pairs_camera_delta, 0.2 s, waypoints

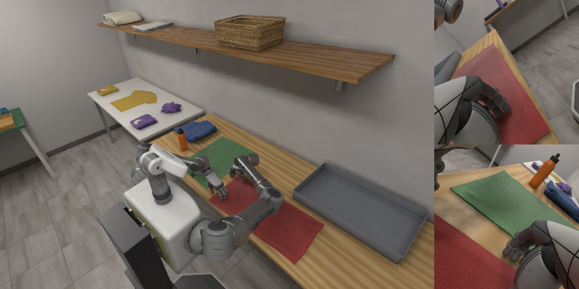R 134 226 1572, 10 81 57, -70 -35 62, 69, tips 12 9 134, 25 93 135, 7 94 135, -12 93 132. L -1 315 1472, 14 84 53, -70 -29 65, 69, tips 12 -9 134, 25 -94 135, 7 -93 135, -12 -94 131. Base. Camera 1131, -9 -81 -58

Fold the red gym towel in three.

R: position x=+0 y=+3 z=+3 rotation rx=+0.2 ry=+0.0 rz=+0.0 grip=+1 thumb thumb_x=+0 thumb_y=+0 thumb_z=+0 index index_x=+0 index_y=+0 index_z=+0 middle middle_x=+0 middle_y=-1 middle_z=+0 ring ring_x=+0 ring_y=+0 ring_z=+0 | L: position x=+0 y=+3 z=+2 grip=+1 thumb thumb_x=+0 thumb_y=+0 thumb_z=+0 index index_x=+0 index_y=+1 index_z=+0 middle middle_x=+0 middle_y=+1 middle_z=+0 ring ring_x=+0 ring_y=+1 ring_z=+0
